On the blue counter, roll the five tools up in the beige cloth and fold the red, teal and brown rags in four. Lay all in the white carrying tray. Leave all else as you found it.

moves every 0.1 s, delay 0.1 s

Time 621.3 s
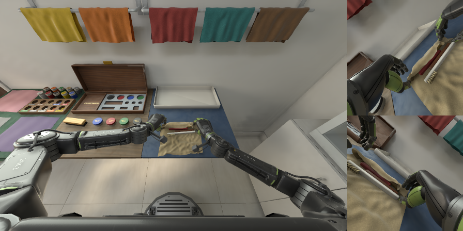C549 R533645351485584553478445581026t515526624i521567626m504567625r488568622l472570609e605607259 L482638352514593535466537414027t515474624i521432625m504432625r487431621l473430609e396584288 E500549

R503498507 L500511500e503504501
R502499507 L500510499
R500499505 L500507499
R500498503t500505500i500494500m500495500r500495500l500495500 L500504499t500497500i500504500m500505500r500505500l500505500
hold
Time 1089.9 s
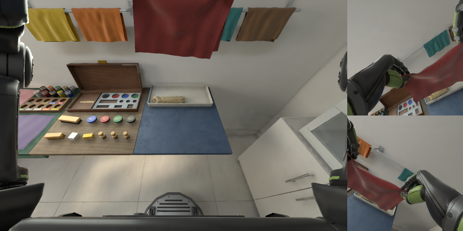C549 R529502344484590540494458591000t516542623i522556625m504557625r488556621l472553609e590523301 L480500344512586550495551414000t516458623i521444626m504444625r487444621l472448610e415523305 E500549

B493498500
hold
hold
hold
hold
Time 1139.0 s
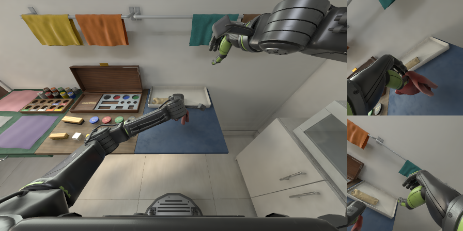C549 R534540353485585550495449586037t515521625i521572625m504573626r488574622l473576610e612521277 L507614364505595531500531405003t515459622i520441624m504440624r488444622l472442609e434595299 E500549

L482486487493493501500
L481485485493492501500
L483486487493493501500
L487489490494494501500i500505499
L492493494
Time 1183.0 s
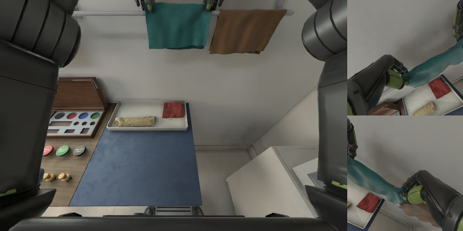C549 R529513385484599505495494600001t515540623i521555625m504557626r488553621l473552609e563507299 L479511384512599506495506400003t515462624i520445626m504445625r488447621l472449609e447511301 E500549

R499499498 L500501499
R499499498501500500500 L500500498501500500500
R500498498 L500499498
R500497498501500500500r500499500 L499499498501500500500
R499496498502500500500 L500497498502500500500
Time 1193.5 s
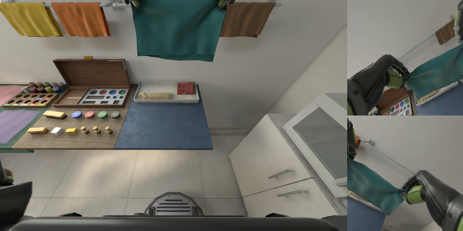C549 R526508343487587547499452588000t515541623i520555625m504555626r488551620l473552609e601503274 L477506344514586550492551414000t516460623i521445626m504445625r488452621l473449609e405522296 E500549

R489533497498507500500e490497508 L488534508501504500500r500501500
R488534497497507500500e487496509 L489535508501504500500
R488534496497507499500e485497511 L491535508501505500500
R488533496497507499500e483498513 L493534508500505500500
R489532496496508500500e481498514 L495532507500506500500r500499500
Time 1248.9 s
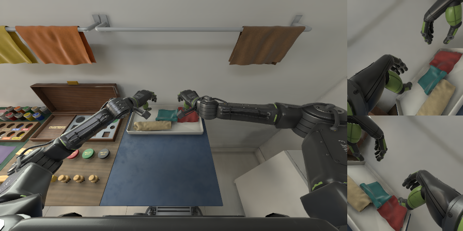C549 R512607364483589542466455582036t515521624i521572625m504573625r487573622l473575610e599563298 L470606364517589542463545419036t515479624i521427625m504428625r488427622l473425609e394593278 E500549

R523460483501506502500e521477486 L515460483501493498500
R523458484501506502500 L516457484501493499500
R523458485501505502500 L516457485501494499500
R523459489500505502500 L516458489501495498500e519486525
R521460493500505502500 L516460493501495498500
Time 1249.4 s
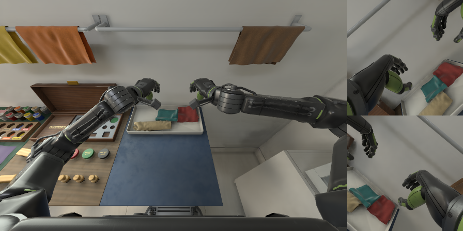C549 R525585356484587546477451584036t515521624i521572625m504573625r487573622l473575610e610552290 L478584356515588545475548416036t515479624i521427625m504428625r488427622l473425609e401591287 E500549

R520459496500504502500 L516460496500496499500
R520461498500503502500e510482485 L516461498500497499500
R521458500499503501500e510481485 L518458500500496499500
R520457500499504501500e507480487 L519457501499496499500
R520456500499504502500 L520456501499497499500
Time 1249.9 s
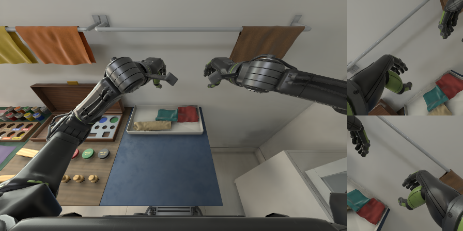C549 R536563355485587546485452586036t515521624i521572625m504573625r487573622l473575610e617543281 L487562355513587547483548414036t515479624i521427625m504428625r488427622l473425609e414580301 E500549

R520455501499503502500 L519455501500497499500
R520455501499502501500 L519455501500497498500
R519456501499503501500 L519456502500497498500e523458512
R517459501499503501500 L519459502500497499500e514451508
R515462501500502501500 L517462501500497499500e510451504
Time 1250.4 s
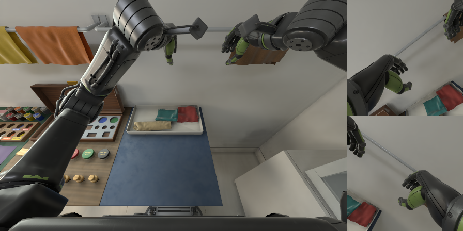C549 R547540356485588545492453588036t515521624i521572625m504573625r487573622l473575610e619535275 L498539356513588546489548413036t515479624i521427625m504428625r488427622l473425609e430561311 E500549

R514465501500502501500 L514466501500498499500e508455500
R513469501499502501500 L512469501500499499500e505459497
R510477500499502500500 L510477500500499499500e503466495
R507478500 L508478499501499498500e503471495
R503488499500501500500 L503489499500499499500e502486497
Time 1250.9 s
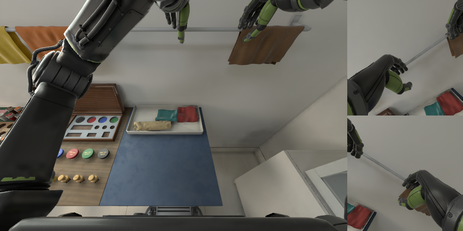C549 R555524357485588545496454589036t515521624i521572625m504573625r487573622l473575610e618529274 L506523357512588546492547412036t515479624i521427625m504428625r488427622l473425609e434537311 E500549

hold
hold
L498498499
hold
hold
R498499498 L498499498
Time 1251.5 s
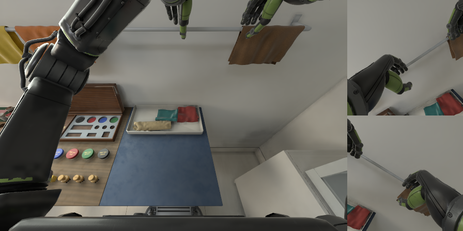C549 R556522357485588545496454589036t515521624i521572625m504573625r487573622l473575610e618528274 L507521357513588546493547412036t515479624i521427625m504428625r488427622l473425609e434533310 E500549

L497498498
hold
hold
hold
hold
B500495500
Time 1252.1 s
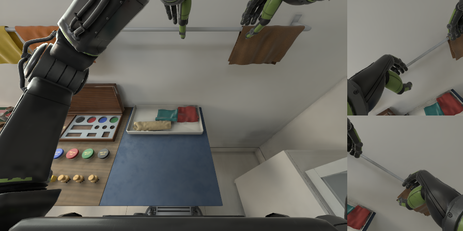C549 R555522357485588545496454589036t515521624i521572625m504573625r487573622l473575610e618528274 L506521357513588546493547412036t515479624i521427625m504428625r488427622l473425609e434533310 E500549

B500485499
B500475499
B501466498
B501458498
R504499499 B500452498
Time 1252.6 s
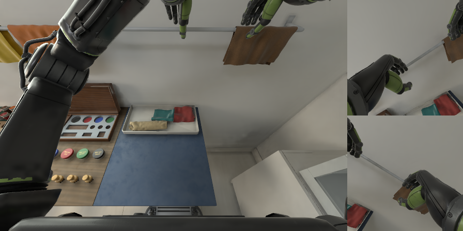C549 R556522357485588545496454589036t515521624i521572625m504573625r487573622l473575610e620528274 L507521357513588546493547412036t515479624i521427625m504428625r488427622l473425609e436533310 E500549

B500448498
B501445498
B501447497
B500449497
B500452498
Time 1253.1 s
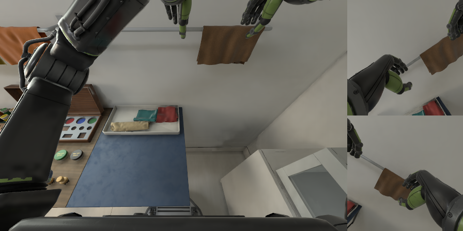C549 R555522357485588545496454589036t515521624i521572625m504573625r487573622l473575610e617528274 L506521357512588546493547412036t515479624i521427625m504428625r488427622l473425609e434533310 E500549

B500459499
B500466498
B500475499
B501485499
hold
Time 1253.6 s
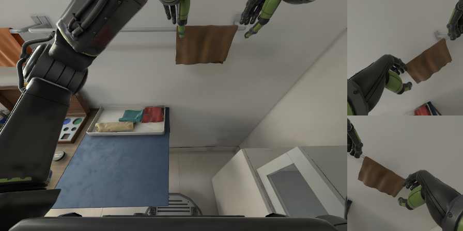C549 R554522357485588545496454589036t515521624i521572625m504573625r487573622l473575610e615527275 L505521357512588546493547412036t515479624i521427625m504428625r488427622l473425609e432533310 E500549

hold
hold
R500499498 L500499498
hold
hold
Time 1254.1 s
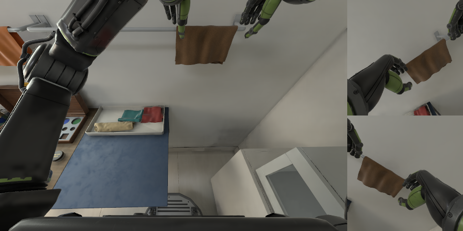C549 R555522357485588545496454589036t515521624i521572625m504573625r487573622l473575610e618528274 L506521357513588546493547412036t515479624i521427625m504428625r488427622l473425609e435533310 E500549

hold
hold
hold
hold
R498494506498500499500 L499494505498500499500e500492498
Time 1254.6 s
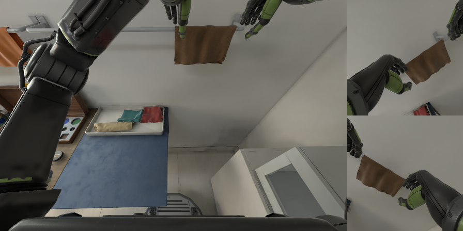C549 R555522357485588545496454589036t515521624i521572625m504573625r487573622l473575610e617528274 L506521357512588546493547412036t515479624i521427625m504428625r488427622l473425609e434533310 E500549

R497489513497500499500 L499490513496500499500e501485496
R495486519496500498500 L497486519495500499500e505485496
R494485523495500497500 L496485522494500498500
R494486524494500497500 L496487523494499498500
R495490523494501497500 L497491523494499498500
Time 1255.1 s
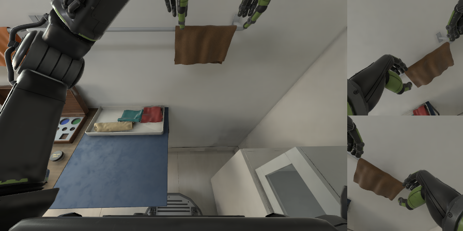C549 R554517365487591539495460592036t515521624i521572625m504573625r487573622l473575610e610522281 L506516365514591539494540409036t515479624i521427625m504428625r488427622l473425609e436526308 E500549

R496496522494501498500 L498496521494500498500
R497501521494501498500 L498501520494500499500
R497505522494501498500 L498505521494500499500
R497506522494500498500 L498506520494500499500
R497506518495500499500 L498506517495500499500
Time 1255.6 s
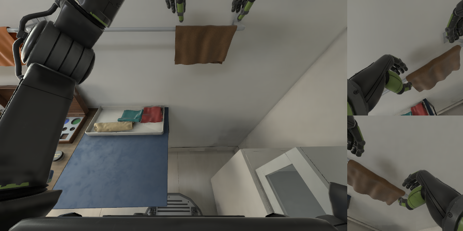C549 R553516378491596527495473596036t515521624i521572625m504573625r487573622l473575610e597517290 L505515377516595527495528404036t515479624i521427625m504428625r488427622l473425609e445523307 E500549

R497504512496501499500 L498504512496500500500
R499502505 L498502505498500500500
hold
R499498498
L499499498
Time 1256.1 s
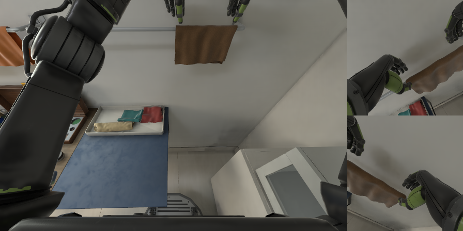C549 R553519384493598521495479598036t515521624i521572625m504573625r487573622l473575610e590517294 L505517383517596520495521402036t515479624i521427625m504428625r488427622l473425609e450522306 E500549

hold
hold
hold
hold
hold
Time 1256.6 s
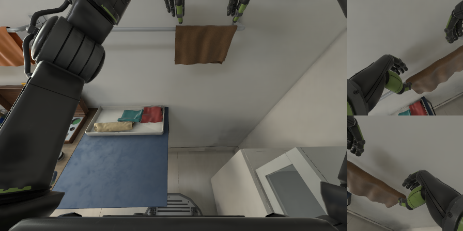C549 R552519384493598521495479598036t515521624i521572625m504573625r487573622l473575610e590517294 L505517383517596521495522402036t515479624i521427625m504428625r488427622l473425609e450522306 E500549

L499500498
hold
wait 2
R499501499498500500500 L499503499497500500500
R499504499496500500500t500501500r500499500l500499500 L499507500494500501500e510494496
R499506500495500500500t500500501m500499500 L499510500493500501500e511492496
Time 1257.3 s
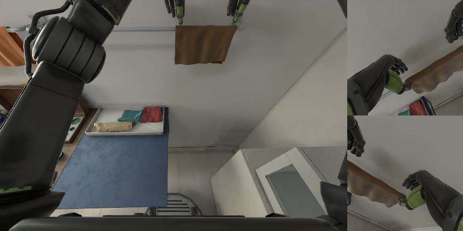C549 R553519384493598520495480598036t515521624i521572625m504573625r487573622l473575610e590517295 L506518383517597519495520402036t515479624i521427625m504428625r488427622l473425609e451522306 E500549

R500506501495500500500m500499500 L498510500494500501500e511494497
R499506501496500500500t500505500i500497500m500499500 L498509500495500501500e509497496
R499505500496500499500t500502500i500499500r500499500l500499500 L498507499496500500500
R499504499496500499500i500499500m500499500 L498505498497500500500
R499504499497500500500m500498500r500499500l500498500 L498505498498500500500
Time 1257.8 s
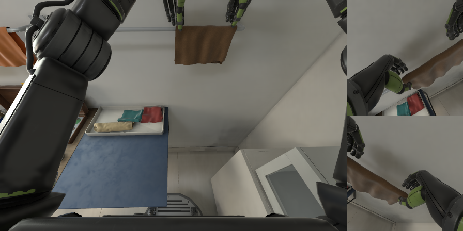C549 R553523385493599511495489599032t515524625i521570625m504572625r487572621l473574610e586517297 L505524384515598508495509401036t515479624i521427625m504428625r488427622l473425609e455519305 E500549

R498504500497500500500i500499500r500499500 L498504498e501499500
R498503500497500500500t500501500i500499500m500501500r500499500 L499503498499500500500t500495500i500505500m500505500r500505500l500505500e501498498
R498502500i500499500m500499500r500499500
R499501500499500500500t500502500m499500500r500499500l500499500 Li500505500m500505500r500505500l500505500
R500501500t500501500i500499500m500498500 Lt500496500i500505500m500505500r500505500l500505500
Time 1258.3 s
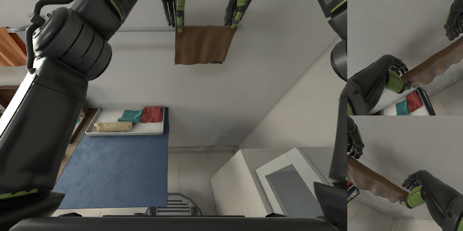C549 R553525386493600506495494600031t515524625i521570625m504571625r487570621l473572610e584517298 L506526384515599505495506400029t515475624i521431625m504431625r488431622l473429609e455519304 E500549

R499500501t500501499i500499500m501500500r500499500 Li500505500m500505500r500505500l500505500
R499499501m500499500 Lt500497500i500505500m500505500r500505500l500505500
R498499501m500499500 Lt500496500i500505500m500505500r500505500l500505500
R498499501t500499500 Lt500496500i500506500m500505500r500505500l500505500
R498499500 Lt500496500i500506499m500506499r500505500l500505500
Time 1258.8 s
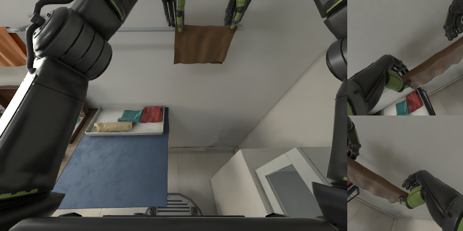C549 R553526387493600505495495600028t515526624i521569625m504569625r487569621l473572610e582517299 L506526384515599505495506400018t515471624i521437626m504438626r488438622l473436609e455519304 E500549

R499499499 Lt500496500i500508499m500506499r500505500l500505500
Lt500495500i500503499m500507499r500505500l500505500
R499500497 Lt500494500r500501500l500505500
R499501497 Lt500495500m500502499r500500499l500505500
R499502497 Lt500493498i500507499m500505498r500503499
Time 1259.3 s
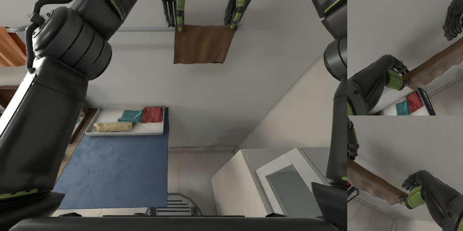C549 R553526387493600505495495600029t515525624i521569625m504568625r487569621l473572610e582517298 L506526384515599505495506400014t515468625i521438626m504441627r487443623l473444609e455519304 E500549

L498500496t501488496i500511498m500507497r500503499
R498501498 Lt501485495i499513497m500508497
R498501498 Lr501504499
hold
hold
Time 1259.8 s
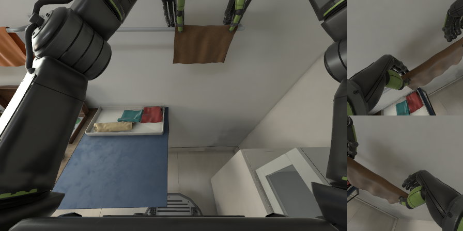C549 R553528387493600505495495600029t515525624i521569625m504568625r487569621l473572610e582518299 L505526384515599506495506400013t515467625i521439627m503440627r487443622l473448609e455519304 E500549

Lm501508496l500501500
Rt500501501
hold
hold
R498498497
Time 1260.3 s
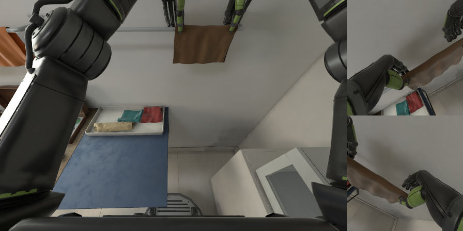C549 R553528387493600505495495600029t515525625i521569625m504568625r487569621l473572610e583518299 L505526384515599506495506400013t515467625i521439627m504441627r487443623l473448609e455519304 E500549

hold
Rt500501499
hold
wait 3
R499499497t500501500i500499500m500499500r500499500l500499500
R499499496t500503500r500494500l500494500
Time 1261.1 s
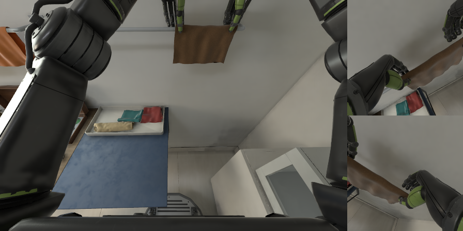C549 R553528387493600505495495600028t515525624i521569625m504568625r487569621l473572610e582518299 L505526384515599506495506400013t515467625i521439627m504440627r487443623l473448609e455519304 E500549

R499499495t500507499i500497500m500498500
R498499494t500504500i500495500m500495500 L498500497m500508497
R498498494t500504500r500497500l500497500 Le504496497
R499498495i500495500m500495500e500498499
R499499496t500503500i500495500m500495500r500495500l500494500 L498500498
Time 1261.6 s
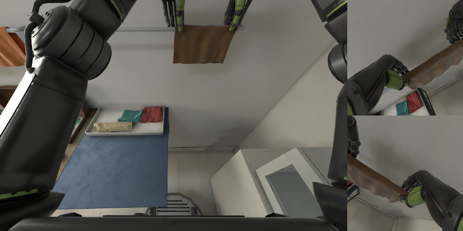C549 R553528386493600505495495600019t515530624i521564625m504564625r487563621l473565610e584518298 L505526384515599505495506400013t515467625i521439627m504441627r487443623l473449609e455518304 E500549

R499499497t500503500i500495500m500495500r500495500l500494500
Rt500504500i500494499m500494499r500495500l500494500 L498500497
R498499497t500504500i500493499m500493499r500494499l500494500
Rt500505500i500497499m500498499r500493499l500494500
Rt500503499i500496499m500497499r501497499l500498499
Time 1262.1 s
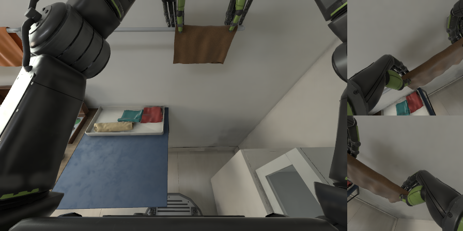C549 R553528386493600505495494600014t515532625i521561626m504561627r487560623l473557610e585517297 L506526384515599505495506400013t515468625i521440627m503441627r487444622l473449609e455517303 E500549

Rt500509498i499493498m500495498r501496498l500499499
Rt501513496i499491498m500493498r501495498
Rt501514495i499490497r501496498
Rt501514496
Rm501493497
Rr500497499
